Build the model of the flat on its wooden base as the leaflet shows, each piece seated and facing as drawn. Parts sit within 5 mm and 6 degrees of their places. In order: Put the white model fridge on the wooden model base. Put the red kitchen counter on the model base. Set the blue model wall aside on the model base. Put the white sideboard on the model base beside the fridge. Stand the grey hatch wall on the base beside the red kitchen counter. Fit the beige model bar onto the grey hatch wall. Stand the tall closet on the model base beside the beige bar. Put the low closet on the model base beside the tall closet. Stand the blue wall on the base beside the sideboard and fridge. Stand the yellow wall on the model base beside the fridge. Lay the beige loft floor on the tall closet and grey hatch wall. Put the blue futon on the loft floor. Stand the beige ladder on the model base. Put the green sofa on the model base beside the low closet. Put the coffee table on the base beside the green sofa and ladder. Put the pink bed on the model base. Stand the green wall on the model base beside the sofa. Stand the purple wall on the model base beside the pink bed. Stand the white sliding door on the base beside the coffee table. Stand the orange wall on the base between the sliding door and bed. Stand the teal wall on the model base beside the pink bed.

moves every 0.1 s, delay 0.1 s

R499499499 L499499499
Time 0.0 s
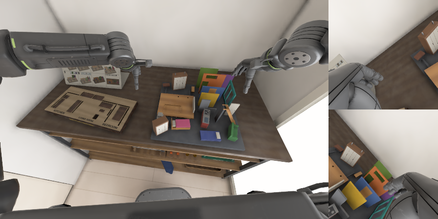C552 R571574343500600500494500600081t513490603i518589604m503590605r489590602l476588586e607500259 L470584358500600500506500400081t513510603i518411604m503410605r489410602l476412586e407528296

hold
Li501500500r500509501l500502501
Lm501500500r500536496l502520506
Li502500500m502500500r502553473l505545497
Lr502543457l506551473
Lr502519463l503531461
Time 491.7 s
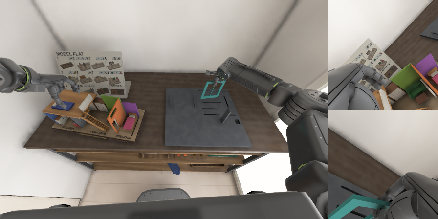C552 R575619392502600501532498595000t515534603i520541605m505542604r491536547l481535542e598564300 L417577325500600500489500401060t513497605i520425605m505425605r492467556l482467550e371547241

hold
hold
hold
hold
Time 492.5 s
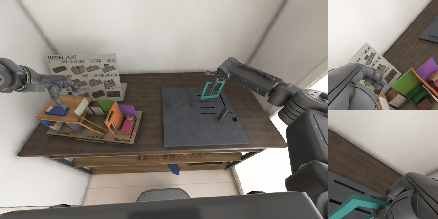C552 R575619393502600501532498595000t515534603i520541605m505542604r491536547l481535542e597564300 L417577325500600500489500401060t513497605i520425605m505425605r492467556l482467550e371547241

R504504494505512500500
R504505494506513500500
R503510495505512500500
R503514496504509499500
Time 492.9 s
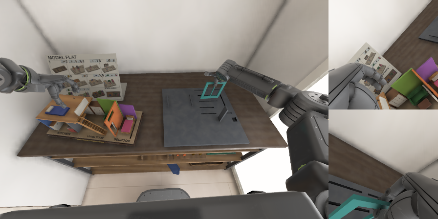C552 R576620392502600506541494591000t515534603i520541605m505542604r491536547l481535542e598565300 L417577325500600500489500401060t513497605i520425605m505425605r492467556l482467550e370547241

R502512497
hold
hold
hold
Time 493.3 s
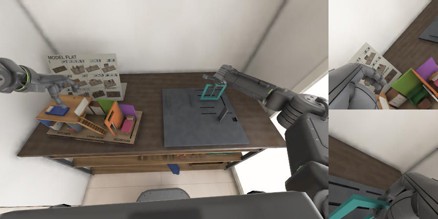C552 R577624391504600509548491587000t515534603i520541605m505542604r491536547l481535542e598568299 L417577325500600500489500401060t513497605i520425605m505425605r492467556l482467550e371547241

hold
R500501498500501501500
R500503497501502501500
R500505497
R500506498
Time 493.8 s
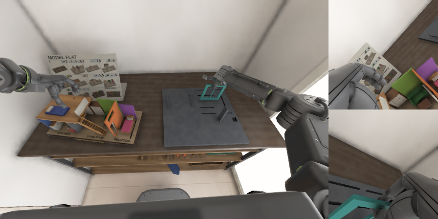C552 R576625391503600509549491587000t515534603i520541605m505542604r491536547l481535542e598568299 L417577325500600500489500401060t513497605i520425605m505425605r492467556l482467550e371547241

R500506499
R501506499
R501505499500500499500
R502503499
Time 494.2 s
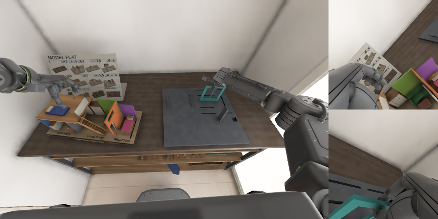C552 R576627390503600509550490586000t515534603i520541605m505542604r491536547l481535542e597569299 L417577325500600500489500401060t513497605i520425605m505425605r492467556l482467550e371547241

hold
hold
hold
R496504498500500496500 Le500495500
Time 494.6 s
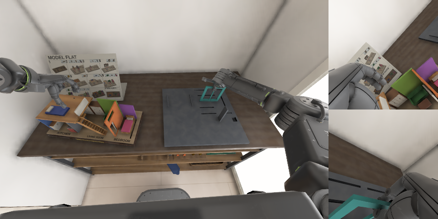C552 R577628391504599509549490586000t515534603i520541605m505542604r491536547l481535542e597569299 L417577325500600500489500401060t513497605i520425605m505425605r492467556l482467550e371547241

R493507498500500494500
R493509498500500494500
R495508499
R498505499
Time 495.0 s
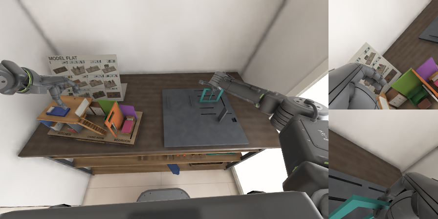C552 R575631390509599509549488586000t515534603i520541605m505542604r491536547l481535542e595571300 L417578325500600500489500401060t513497605i520425605m505425605r492467556l482467550e371547241

hold
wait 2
Rt500505498i499497499m500498499
Rt500499500i500501500m500499500
Rm500501500
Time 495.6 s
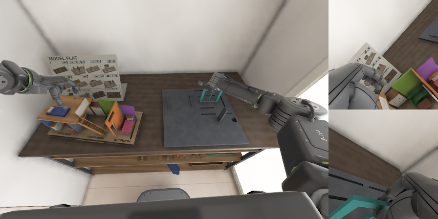C552 R575632390510599509549487586000t515534603i520541605m505542604r491536547l481535542e594572301 L417578325500600500489500401060t513497605i520425605m505425605r492467556l482467550e371547241

Rt500498500i500502500m500502500
Rt500498500i501505501m500503500
Rt500498500i501506502m500503500
Rt499493500i501512500m500509500r500499503l501499502
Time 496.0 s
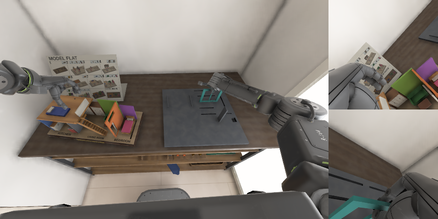C552 R575632390510599509549487586000t515531604i520541605m505544604r491536547l481535542e594572301 L417578325500600500489500401060t513497605i520425605m505425605r492467556l482467550e370547241

Ri500512501m500510501l501499504
Rt498496501i500510500r500498507l500499503
Ri499503499m500502501r500499504l500499505
R501496499
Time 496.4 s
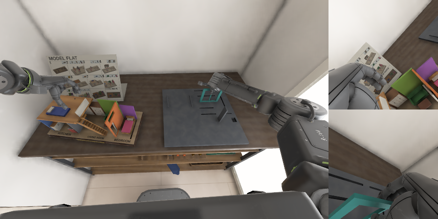C552 R575632390510599509549487586016t514525604i520554606m505554605r491534550l482534546e594572301 L417578325500600500489500401060t513497605i520425605m505425605r492467556l482467550e371547241

R501488499i500499499r500500502
R501476499
R500462499r500500502l501500501
R501456499500496500500t500499500i500501500m500501500
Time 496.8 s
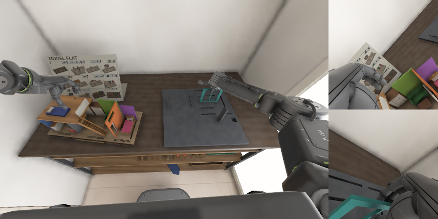C552 R575630390510599509549487586016t513525605i520554605m505554605r491534554l482533549e595571300 L417578325500600500489500401060t513497605i520425605m505425605r492467556l482467550e371547241

R501459499498489501500
R501470499497483502500
R502482500495479503500
R502492500495477503500e510490494
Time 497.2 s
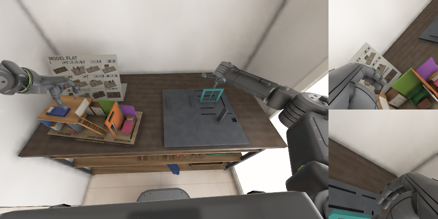C552 R575618390509599509541488590018t513524605i520554605m505555605r491534555l482533550e599566299 L417578325500600500489500401060t513497605i520425605m505425605r492467556l482467550e371547241

R502497500495477503500
R502499499495477503500
R502500499495477504500
R502502499496479503500
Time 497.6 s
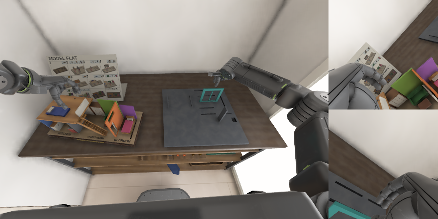C552 R575616390504600504519495598018t513524605i520554605m505555605r491534555l482533550e602563297 L417578325500600500489500401060t513497605i520425605m505425605r492467556l482467550e370547241

R502506500497483503500
R501507500498488502500
hold
R500502499
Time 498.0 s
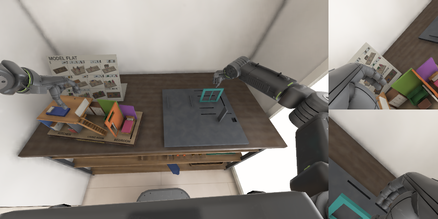C552 R576617390501600501499500600018t513524605i520554605m505555605r491534555l482533550e602563297 L417578325500600500489500401060t513497605i520425605m505425605r492467556l482467550e370547241

hold
hold
hold
R500508498
R501517498
